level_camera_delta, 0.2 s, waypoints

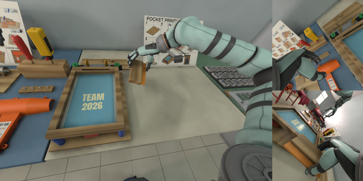R 39 251 377, -18 98 12, -98 -19 4, 61, tips 13 1 105, 20 74 105, 5 74 105. L -355 144 268, 20 88 -43, 37 -47 -80, 34, tips 13 -16 104, 20 -63 106, 5 -63 106. Base. Head -26 33. Camera 1253, 8 73 68, 99 -11 0

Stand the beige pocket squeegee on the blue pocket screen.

R467489488505513513485t501516500i500492500m500491499 L508501503500500500501t500500500i500501500m500500500 B500500500 E501500
